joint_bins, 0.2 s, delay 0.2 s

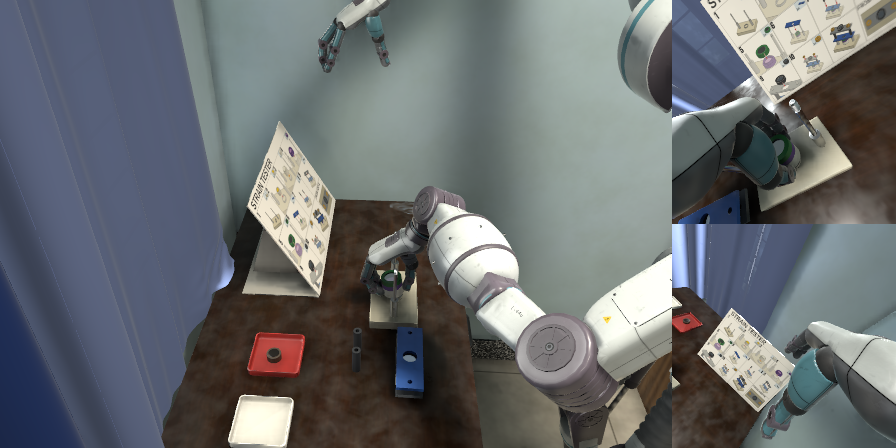R joints -4 146 -36 109 33 17 101, 529 -626 469, 0 0 -100, 100 0 0, 119, tips 21 -14 152, 30 130 154, 6 130 155. L joints 59 4 -88 92 21 -82 75, 509 -275 58, -13 3 -99, -96 24 13, 40, tips 21 -28 153, 34 -89 155, 9 -88 154. Torso joints 560. Base. Camera 786 710 976, -12 -80 -59, -99 16 -2

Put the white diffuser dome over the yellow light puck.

128 128 128 128 128 128 128 255 128 128 128 128 128 128 128 128 128 127 128 127 129 127 128 129 55 128 128 128 128 128 128 128 128 128 128 128 128 128
